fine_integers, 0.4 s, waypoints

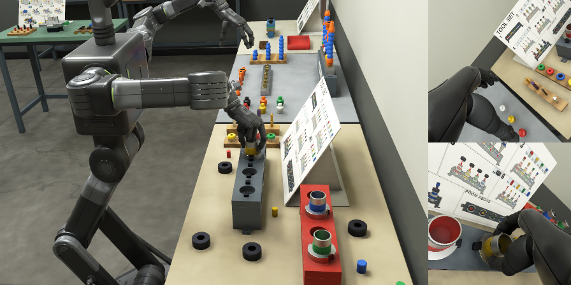R 422 0 138, 1 -11 -99, 94 -33 4, 36, tips 13 20 124, 24 70 126, 5 71 126, -10 43 56, -22 42 51. L 331 449 342, 0 0 -100, -94 34 0, 96, tips 15 12 123, 21 -106 124, 4 -106 125, -13 -107 122, -28 -104 102. Base. Camera 531 -1297 832, -16 87 -46, 99 14 -7
42236,46,13787,24937,17558,-823,3581,1347,1991,12435,2383,7023,12566,544,7121,12609,-1042,4280,5557,-2201,4176,5068,33118,44914,34220,-17987,25749,-86,9600,1505,1198,12309,2110,-10567,12423,397,-10620,12530,-1255,-10690,12154,-2813,-10438,10222,0,0,0

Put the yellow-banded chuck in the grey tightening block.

42168,16,13724,24929,17566,-858,6217,1455,632,12427,2341,8622,12557,594,8681,12499,-1039,4108,6056,-2155,4009,5554,33102,44894,34244,-17990,25750,-60,9600,1504,1196,12309,2111,-10563,12425,397,-10616,12531,-1256,-10692,12153,-2813,-10436,10223,5,-13,-1
